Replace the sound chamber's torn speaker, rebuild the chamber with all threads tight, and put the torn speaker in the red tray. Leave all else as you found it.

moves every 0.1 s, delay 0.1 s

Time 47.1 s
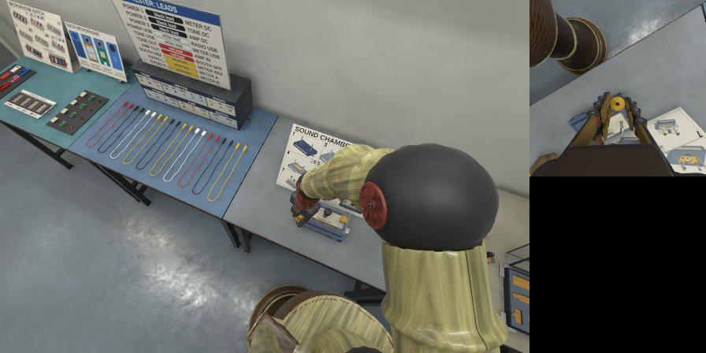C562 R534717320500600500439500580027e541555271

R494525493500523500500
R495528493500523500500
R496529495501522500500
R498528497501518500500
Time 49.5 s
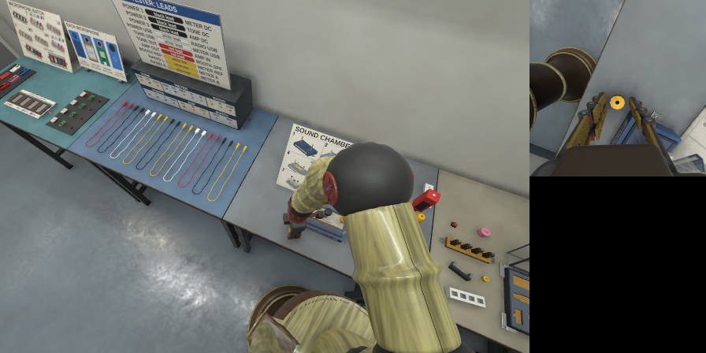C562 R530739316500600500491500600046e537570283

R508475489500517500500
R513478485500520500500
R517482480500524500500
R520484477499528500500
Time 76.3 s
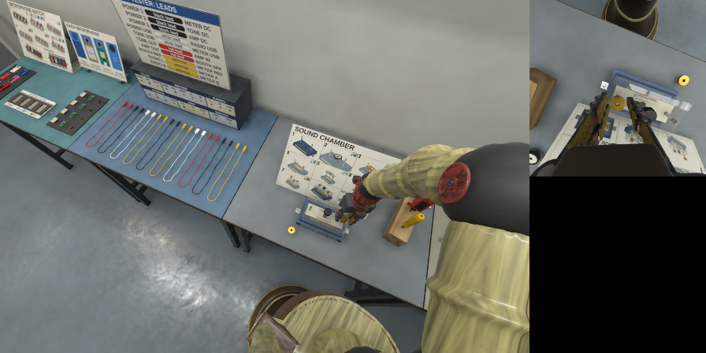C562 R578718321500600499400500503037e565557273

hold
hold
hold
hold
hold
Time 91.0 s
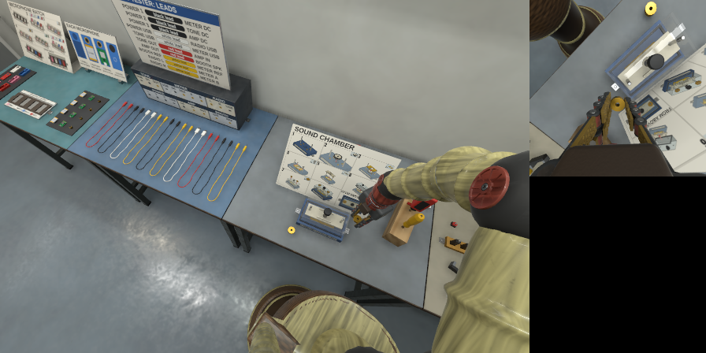C562 R590714319499600499463500593026e571554270

R517519496501542499500
R514521497501541499500
R511523496500541500500
R510525497500540500500
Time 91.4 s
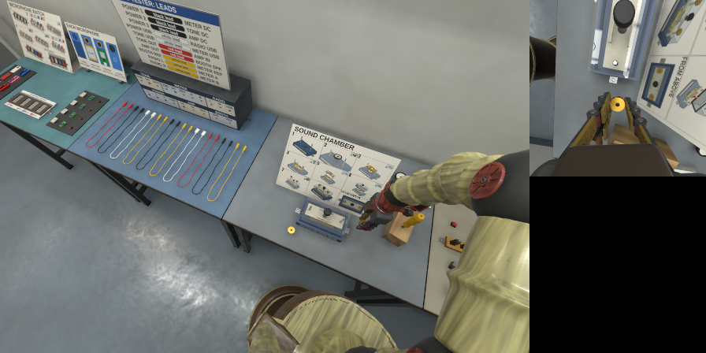C562 R597723318499600500525500597026e577561274

R507527498500538499500
R504527498501532499500
R502525498501525500500
R501518498501514500500
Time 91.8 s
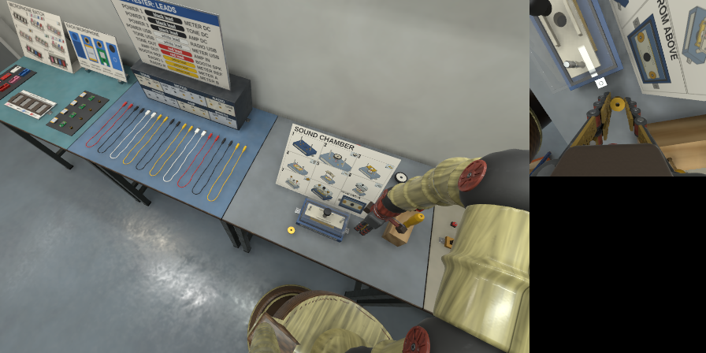C562 R601736317499600500573501568026e582570280

R500511498
R500504498
R500500499500500500500
hold
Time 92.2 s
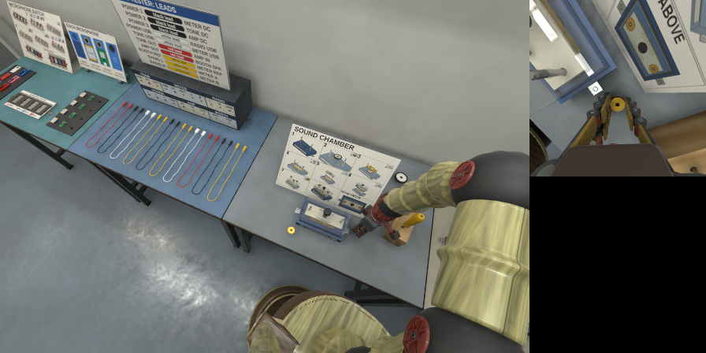C562 R601742317500600500581500559026e584574283

hold
hold
R500498499500500500523
hold
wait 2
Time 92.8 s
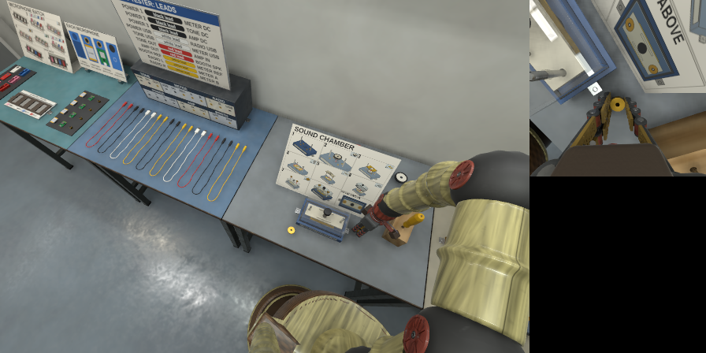C562 R601742317499600500581500559026e584575283

hold
hold
hold
hold
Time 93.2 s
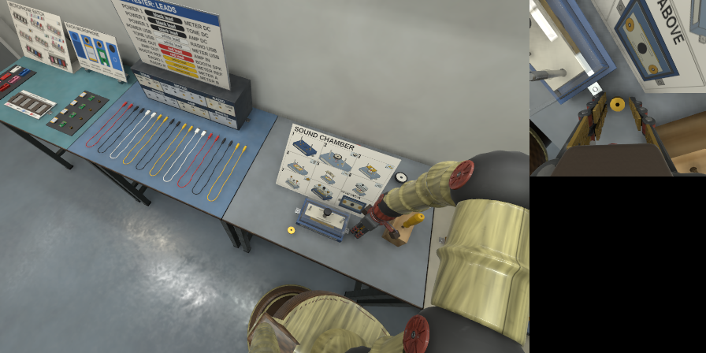C562 R601742317499600500581500559049e584575283

R500498498
R500493498
R500485499500501500500
R500473499500505500500
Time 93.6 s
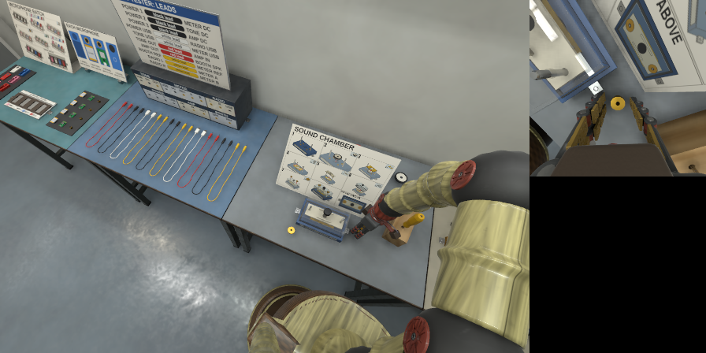C562 R601740317499600500581500559049e583574282

R499463499500511500500
R499458501500515500500
R498458503500518500500
R496462505500518500500
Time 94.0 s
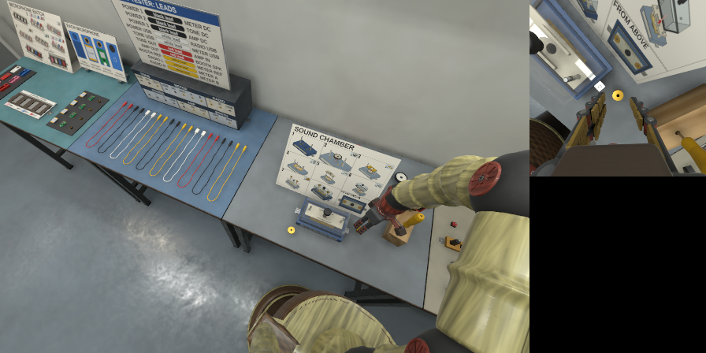C562 R600725318500600500590500543049e579563275

R494468507500517501500
R493476509500515501500
R492483511499512500500
R489491512499511500500
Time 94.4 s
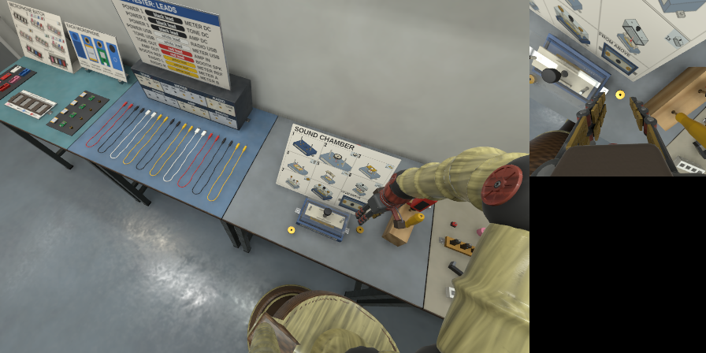C562 R598713322500600501598500520049e574555270

R485495513500512501500
R478496511501515501500
R471496508501517500500
R464496504500519500500
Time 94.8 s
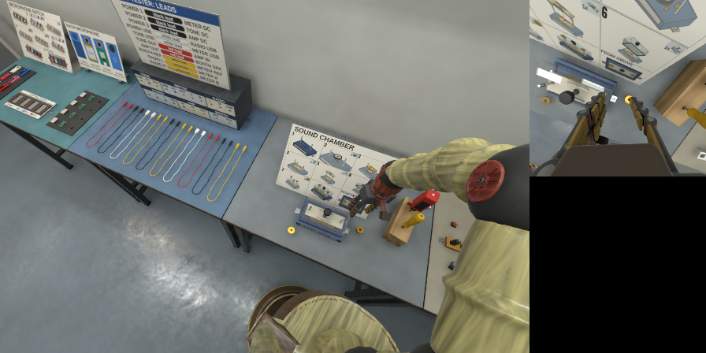C562 R590711327500600500600500500049e570554271

R458495502500521500500
R455495499501521501500
R457496497501519501500
R467496497500514501500
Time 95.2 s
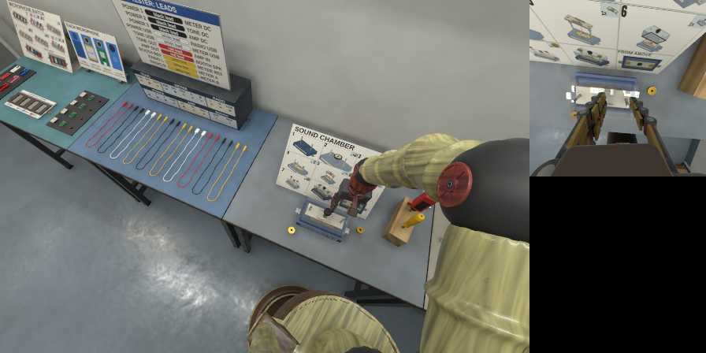C562 R572710328501600501595499469049e561552271

R477497497500508501500
R489498497
R497498498500501501500
hold
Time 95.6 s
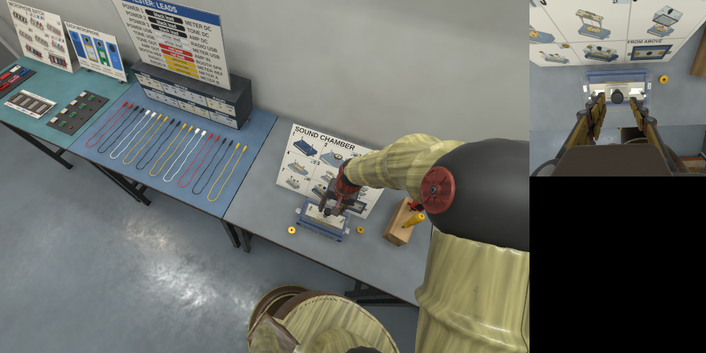C562 R564709327501600500591499459049e556551270

hold
R500506498
R500513497
R500517497
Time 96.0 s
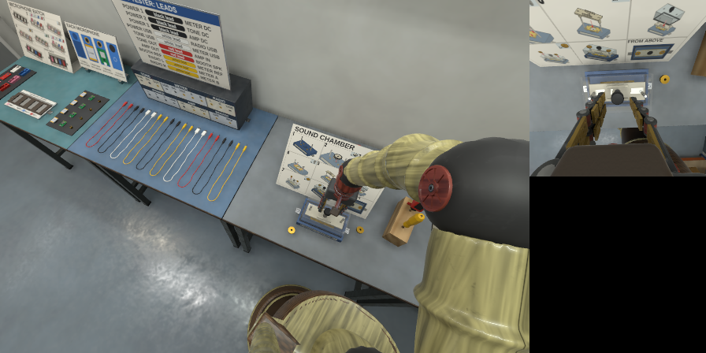C562 R563711328500600500591500459049e556552271

R500515499
R500511498
R500507498
hold
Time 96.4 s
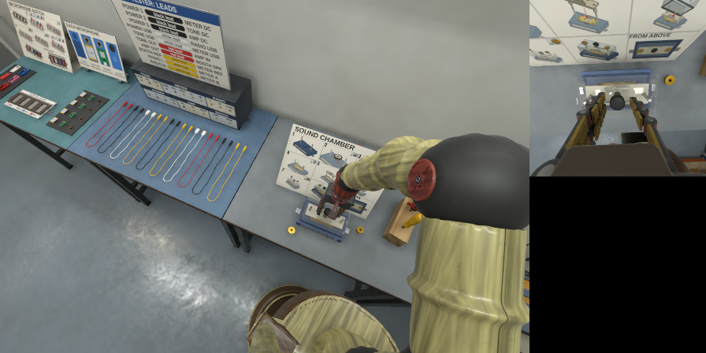C562 R563718327500600500591500459049e557556275

R500500499
hold
hold
R500498499500500500466
hold
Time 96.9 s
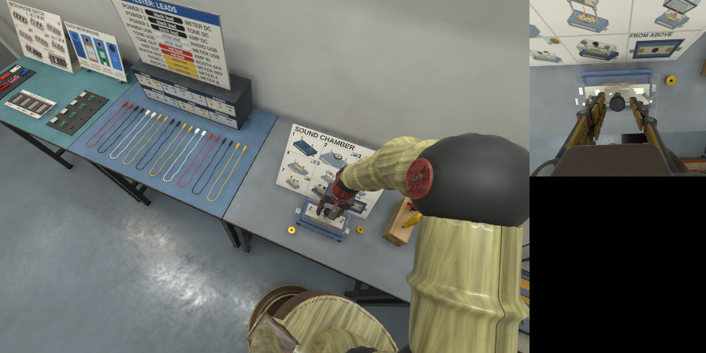C562 R563718327500600500591500459049e557557276

hold
hold
hold
hold
hold
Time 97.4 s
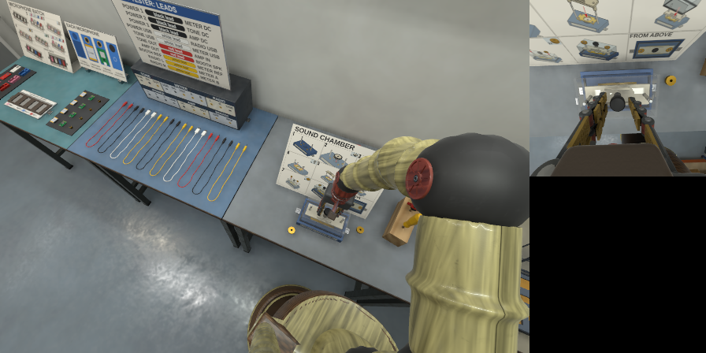C562 R563718327500600500591500459040e557557276

hold
hold
hold
R500497498
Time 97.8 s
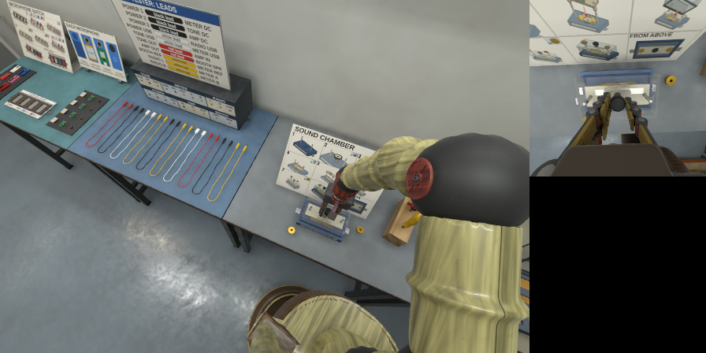C562 R563718327500600500591500459028e557557276

R500492498
R501484499
R501471499
R500460498
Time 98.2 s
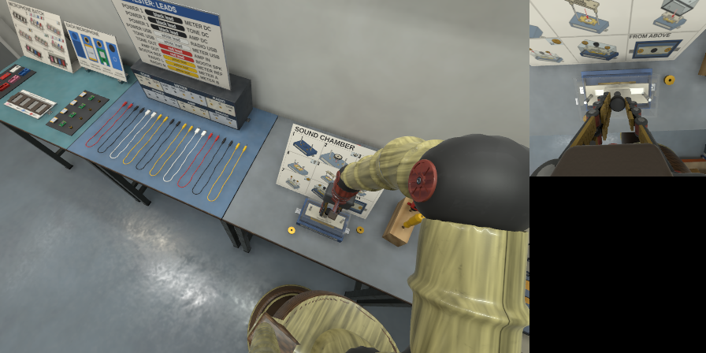C562 R563716327500600500591500459028e556555274

R500455498
R499457499
R496464501
R491472504
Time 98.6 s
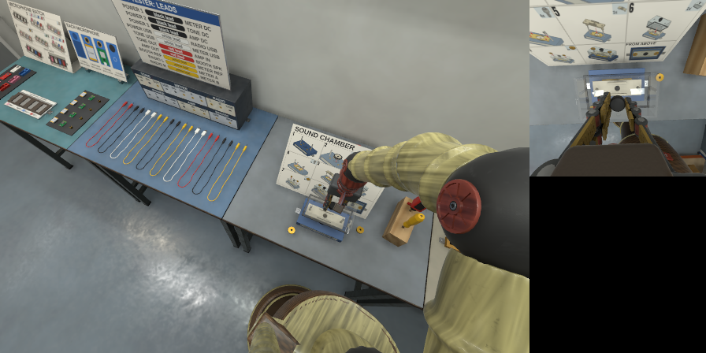C562 R563699327500600501591500459028e555546263

R482481508
R472487512
R463493516
R456498518
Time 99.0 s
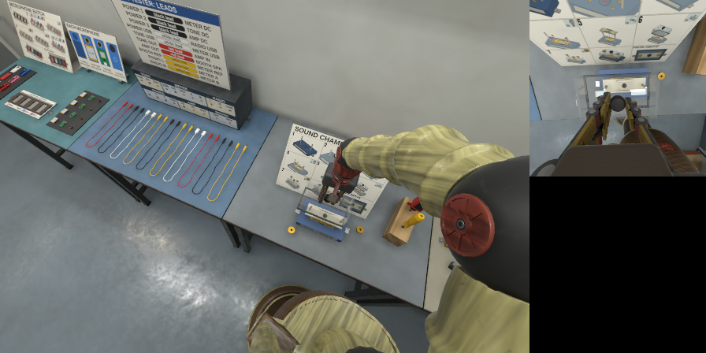C562 R555690331501600500591499459028e551543260

R454501519
R456502518
R462503516
R467505514501499502500
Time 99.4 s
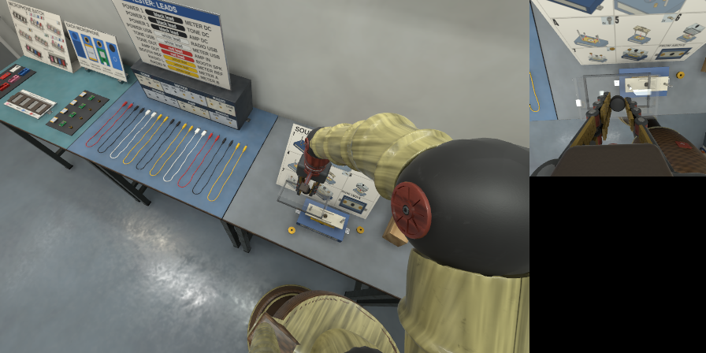C562 R537691339501600499591499459028e544546266

R472509511
R475512510
R478516509
R481519508
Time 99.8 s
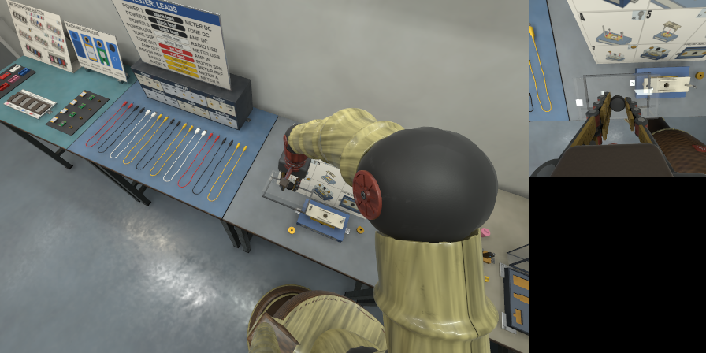C562 R524696345500600500592500460028e538551273

R484523506
R486526504
R490530503
R493533502
